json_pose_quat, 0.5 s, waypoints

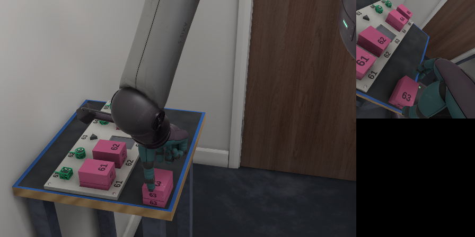R 455 155 56, 0 0 -100, -4 -100 0, 69, tips 15 5 124, 24 89 126, 6 89 126, -10 41 66, -22 39 59. Base. Camera 260 761 572, 21 -82 -53, -97 -24 -1
{"arm": {"position": [0.455, 0.155, 0.056], "rotation": [0.002, 1.000, -0.018, 0.000], "gripper": 0.069, "thumb": [0.015, 0.005, 0.124], "index": [0.024, 0.089, 0.126], "middle": [0.006, 0.089, 0.126], "ring": [-0.010, 0.041, 0.066], "little": [-0.022, 0.039, 0.059]}, "base": [0.000, 0.000, 0.000]}

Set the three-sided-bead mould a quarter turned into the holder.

{"arm": {"position": [0.456, 0.154, 0.011], "thumb": [0.015, 0.004, 0.124], "little": [-0.021, 0.039, 0.060]}}
